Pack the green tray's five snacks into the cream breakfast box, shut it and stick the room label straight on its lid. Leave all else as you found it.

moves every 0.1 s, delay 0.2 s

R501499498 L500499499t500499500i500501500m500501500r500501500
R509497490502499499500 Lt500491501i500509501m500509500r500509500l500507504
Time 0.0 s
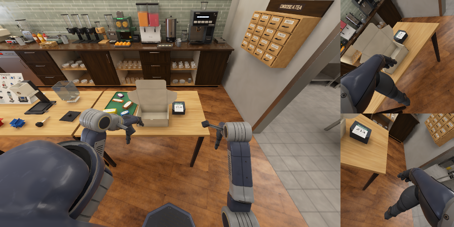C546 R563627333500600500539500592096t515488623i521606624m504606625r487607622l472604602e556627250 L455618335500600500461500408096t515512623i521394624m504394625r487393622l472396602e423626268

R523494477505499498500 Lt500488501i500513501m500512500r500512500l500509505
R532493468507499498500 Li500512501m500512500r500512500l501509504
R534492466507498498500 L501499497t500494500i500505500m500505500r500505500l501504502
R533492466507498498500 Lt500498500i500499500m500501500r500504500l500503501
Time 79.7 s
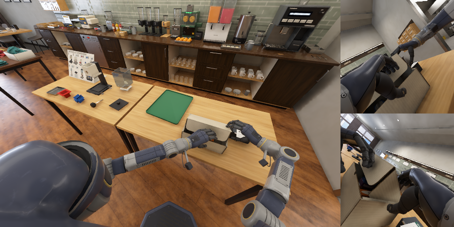C545 R588635346454567559459425552068t515504624i521586626m504589625r488590622l472591608e572625250 L555639332570566527438575476055t515488624i521418625m504418625r488417622l475414609e429623290

R496516491i500499500 L497516494l497501500
R497511494i501498500 L498508496l496500500
hold
R498502499499499499500 L499499499500500500500l496499500
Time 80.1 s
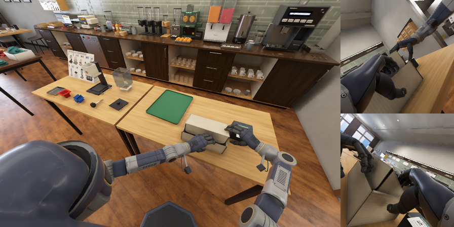C546 R587640343454566559460425552070t515504624i520591625m504589625r488590622l472591608e570626248 L554647331570567527438574476055t515489624i521418625m504418625r488417622l475417609e428624288

L499499500l496497500
Ri502494500 Ll496497500
Ll496496500
Ll496497500
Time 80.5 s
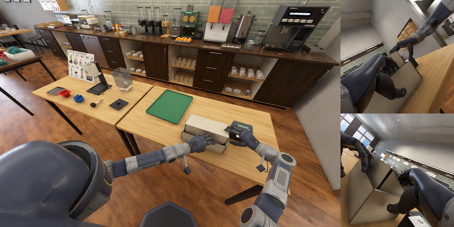C546 R587640343454567559459425553070t515504624i520591625m504589625r488590622l472591608e570626248 L554647331569567527438574476055t515489624i521418625m504418625r488417622l473418609e428624288

Ri502493501 Ll496496500
hold
R497505498 L497497496l496496499
R496513496i501493501 L493495489
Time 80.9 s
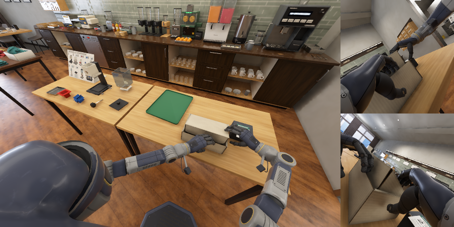C546 R587640343454567559459425553070t515504624i521591625m504589625r488590622l472591608e570626248 L554647331569567527438574476055t515489624i521418625m504418625r488417622l473417610e428624288

R496518494 L489492485l497496499
R496518495i501493500 L485487487
R497515497 L482485492500500500500l501500500
R498512498 L479485499l503502500
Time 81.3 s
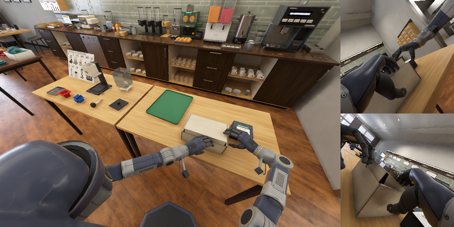C546 R586645341454567558459425553069t515504624i521588626m504589625r488590622l472591608e570627247 L550645326570567527438575476055t515489624i521418625m504418625r488417622l470413609e426624284

R499510498i500496500 L478486503
R499507498 L480488505
R499504499 L486491504l500501500
Ri500496500
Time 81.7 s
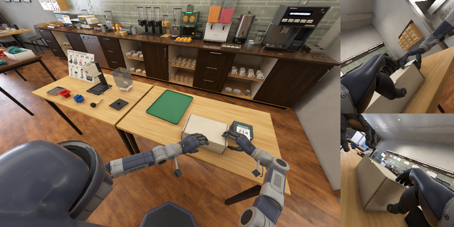C546 R586650341454567558459425553069t515504624i522588625m504590625r488590622l472591608e570627246 L541639326569567527438574476055t515489624i521418625m504418625r488417622l472414609e417619283

Ri500496501 L499499500
hold
Rm500498500
Ri500496500
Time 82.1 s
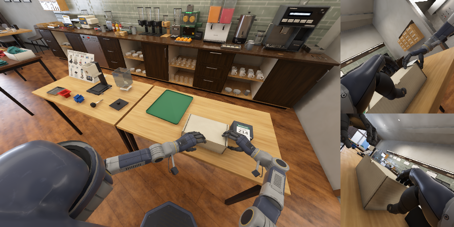C546 R586650341454566559459425552070t515504624i521589626m504591625r488590622l472591608e570627247 L539637328569567527438574476055t515489624i521418625m504418625r488417622l472415609e413616285

hold
Rm500497500 L499500500
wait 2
Ri499496500
Rm500496500
R500500499t500504500i500498500m500498500r500497500l500495501 L498498500t500497500i500503500m500503500r500503500l500503500
R507486496499501500500t500512500i500499500m500499500r500488500l500486501 L491484506t500495500m500501500
R515470493499503500500t500512500i501500500m501500500 L483471513500501502500t500498500m500502500
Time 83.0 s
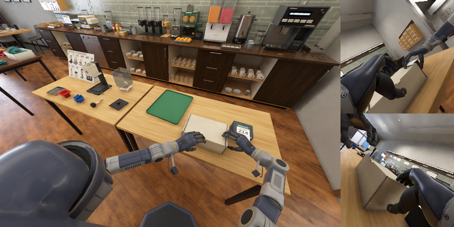C546 R586650341454566559459425552070t515504624i521589625m504590625r488590622l472591608e570627247 L539637328569567527438574476055t515489624i521418625m504418625r488417622l472415609e413616285

R515472492499508499500t500506500i500499500m500499500r500500499l500498500 L482476520499504506500t500493499i500503500m500502499
R511485493499513499500t500502500i500495500m500496500r500500499 L486488526498507510500t500501500i500500501m500501500
R508492495499516500500i500497500m500498500r500497500l500498500 L490496531497509512500t500501500
R507495496499517500500t500503500i500490500m500490500l500497500 L492499533497509512500i500499500e514409564
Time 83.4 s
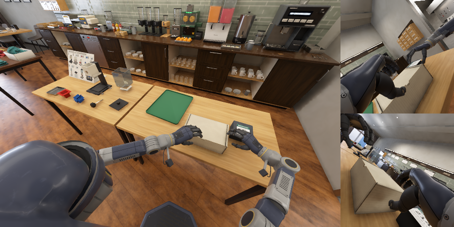C546 R591642339458568560462426556058t515515624i521588625m504590625r488581622l472579610e569628245 L533629333567570525434571477048t515484624i521421625m504420625r488420622l472418609e406605295

R507497495499518500500t500503500i500490500m500488500r500495501 L493500533497509513500e529412551
R508497494499518500500t500503500i500495500m500489500r500496500l500498500 L492500533497510514500
R507496495499518500500i500496500 L491500533497510514500
R507496496498518500500t500505499i500497499m500499499 L492499535498509513500
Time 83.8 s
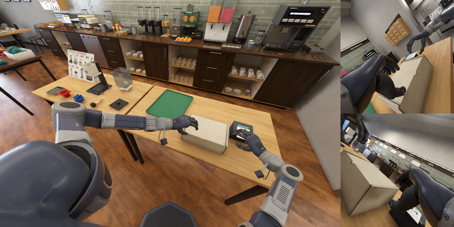C546 R596640337477570568480428566044t515518624i521577625m504578625r488577622l472579610e559632233 L528629349553584510417554486049t515485624i521421625m504421625r488420622l472418609e418557326

R507497496498518500500t500501500i500498500m500499500 L492499535498510513500e547465511
R507497496499518499500t500505500i500498500m500498500 L492500534497510514500e542483509
R507497496499518499500t500498500i500500501m500500501 L492502533497509514500e538496508
R507497496498518500500t500498500 L492501532497509514500e534507508
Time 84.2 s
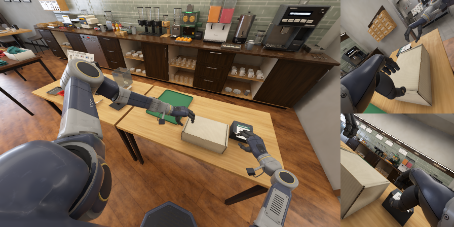C546 R599639336494571570496430571038t515521624i521574625m504575625r488575621l472577610e554634227 L524629362538592501408538497049t515485624i521421625m504421625r488420622l472418609e434541331

R507496496498518500500m500501500 L492501532497510514500e532519509
R507496496499517499500 L493502532497509514500e533528508
R507498499499516499500 L494502521498506510500e526523505
R508499503499515500500 L497500508e511512502
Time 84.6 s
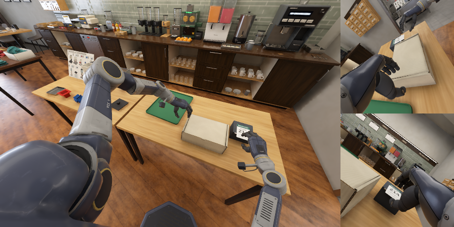C546 R604637334516574566518432571040t515520624i521574626m504574626r488575621l472577610e550634218 L520631379514599492402515512049t515485624i521421625m504421625r488420622l472418609e453547335

R510503511499510500500
R512508521500505500500
R510507518
R504503507
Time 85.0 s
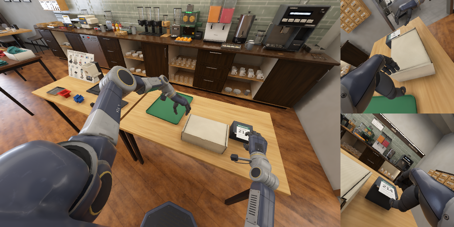C546 R607638336527574561530433568040t515519624i521574626m504575625r488575621l472577610e551634220 L519631382508599490402509515049t515485624i521421625m504421625r488420622l472418609e455549336

R501500500
hold
hold
hold
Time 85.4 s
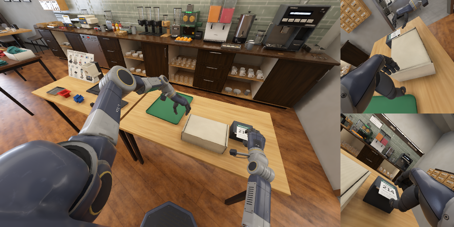C546 R610640341528574561531433567040t515519624i521574626m504575625r488575621l472577610e552634224 L519631382508599490402509515049t515485624i521421625m504421625r488420622l472418609e455549335

hold
R500501499
hold
hold
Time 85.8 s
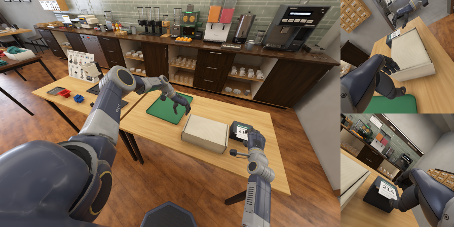C546 R610640341528574561531433567040t515519624i521574626m504575625r488575621l472577610e552634224 L519631383508599490402509515049t515485624i521421625m504421625r488420622l472418609e455549336

R501511502t500501500i500497500m500498500r500499500 Lt500498500i500502500m500502500r500502500l500504500
R503521506t500505500i500494500m500495500r500495500l500496500 Lt500495500i500505500m500505500r500505500l500507500
R505516509i500493500m500495500 Lr500505500l500507500
R504505509t500504500i500493500m500495500r500495500 Lt500496500i500505500m500505500r500505500l500506500
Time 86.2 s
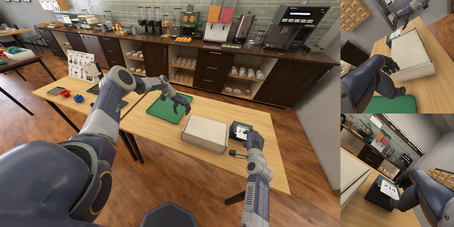C546 R610644342528574561531433568038t515520624i521573626m504573625r488574621l472577610e553634225 L519631383508599490402509515048t515484624i521422625m504422625r488421622l472420609e455549336

R503500505t500504500i500493500m500495500r500495500l500496500 Lt500496500i500505500m500505500r500505500l500506500
Ri500493499m500495500r500495500l500496500 Li500505500m500505500r500505500l500506500
Rt500504500i500493499m500495500r500495500l500495500 Lt500496500i500505500m500505500r500505500l500505500
Rt500504500i500494500m500495500r500495500l500495500 Lt500496500i500505500m500505500r500505500l500505500
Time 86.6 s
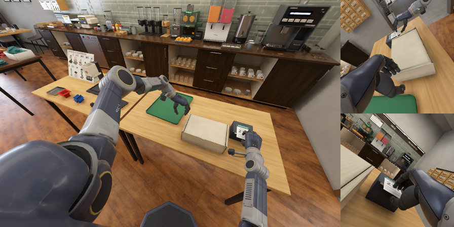C546 R612647345528574561531433567025t515525624i521564626m504567625r488567621l472571610e554633227 L519631383508599490402509515035t515479624i521429625m504428625r488428622l472429609e455549335

Rt500504500m500495500r500495500l500494500 Lt500496500i500505500m500505500r500505500l500505500
Rt500504500i500495500m500495500r500495500l500494500 Lt500496500i500505500m500505500r500505500l500505500
Rt500504500i500494500m500495500r500495500l500494500 Lt500496500i500505500m500505500r500505500l500504500
Rt500504500i500494500m500495500r500495500l501494500 Lt500496500i500505500m500505500r500505500l500504500
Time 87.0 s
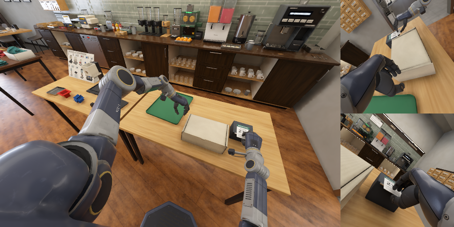C546 R612647345528574561531433567014t515530624i521557626m504561625r488561622l472564610e554633228 L519631383508599490402509515025t515475624i521435625m504435625r488434622l472435609e455549336

Rt500504500m500494500r500495500l501493500 Lt500496500i500505500m500505500r500505500l500504500
Rt499500500i500498499m500494500r500495500l500494499 Lt500495500i500505500m500505500r500505500l500504500
Rt500503499i500496498m500500499r500492500l500491499 Lt500495500i500505500m500505500r500506500l500504500
R499498500t500509498i499494498m500500499r500493500 Lt500495500i500505500m500505500r500506500l500504500
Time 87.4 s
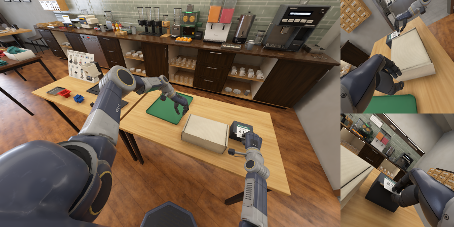C546 R612646345528574561531433567005t515533625i521552626m504554626r488555622l473556610e554633228 L519631383508599490402509515014t515470624i521441625m504441625r488440622l472440609e455549336

R499493499t501516495i499494498m500499498 Lt499495500i500506500m500505500r500506500l500504500
R500486499t502517495i499494498 Lt499495500i500505500m500505500l500504500
R500480499i499491496m500497499r501497499 Lt500495500
R499474498i499491496r501496498 Lt500495500
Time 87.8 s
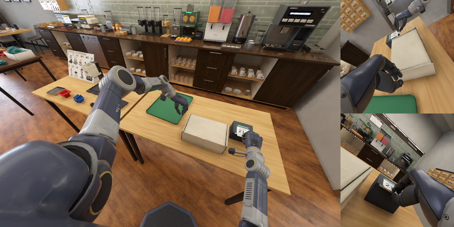C546 R612644345528574561531433567000t515537624i521550625m504552624r487549622l472549609e554633228 L519631383508599490402509515002t515464624i521447626m504447626r488447622l472445609e455549336

R498466495t502509497i499490496m500496499r500498499
R497459494 Lt500495498i499503498m500501499
R497455493i500490496 Lt501492497i499506498m500502499
R497457492 Lt501491497m500502499
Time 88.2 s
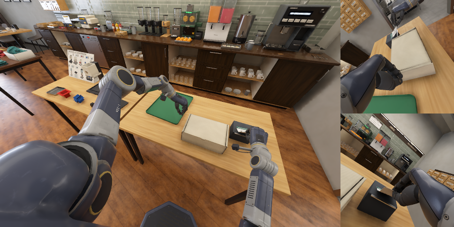C546 R611631344528574561531433567000t515539623i520549625m504552625r488545621l472549609e554633229 L519631383508599490402509515000t515460625i521449626m504450626r488449622l472447609e455549336

R498473494 Lt501497499i500503499m500501500
Lt501497499
R500499499
hold
